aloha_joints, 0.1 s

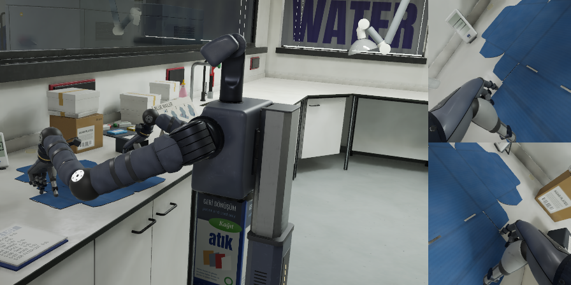R joints 45 45 -31 83 51 -82 9, 606 -358 24, -20 -3 -98, 97 12 -20, 68, tips 15 -12 123, 16 97 126, 6 44 75, -10 40 66, -21 39 60. L joints 60 16 -47 67 44 -81 11, 667 111 24, -19 8 -98, -90 37 20, 72, tips 15 12 123, 16 -105 124, 6 -44 75, -10 -40 66, -22 -39 60. Torso joints 714. Base. Camera -461 1374 622, 37 -90 -23, -92 -39 6
[1.052, 0.285, -0.819, 1.166, 0.775, -1.406, 0.190, 0.75, 0.015, 0.012, 0.123, 0.016, -0.105, 0.124, 0.006, -0.044, 0.075, -0.010, -0.040, 0.066, -0.022, -0.039, 0.060, 0.788, 0.782, -0.536, 1.451, 0.895, -1.432, 0.161, 0.71, 0.015, -0.012, 0.123, 0.016, 0.097, 0.126, 0.006, 0.044, 0.075, -0.010, 0.040, 0.066, -0.021, 0.039, 0.060, 0.714, 0.000, 0.000, 0.000]

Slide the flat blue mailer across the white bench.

[1.019, 0.331, -0.807, 1.252, 0.782, -1.436, 0.218, 0.75, 0.015, 0.012, 0.123, 0.016, -0.104, 0.124, 0.006, -0.044, 0.075, -0.010, -0.040, 0.067, -0.021, -0.039, 0.060, 0.768, 0.790, -0.536, 1.507, 0.898, -1.452, 0.188, 0.70, 0.015, -0.012, 0.123, 0.017, 0.095, 0.127, 0.006, 0.044, 0.075, -0.009, 0.040, 0.066, -0.021, 0.039, 0.060, 0.714, 0.000, 0.000, 0.000]
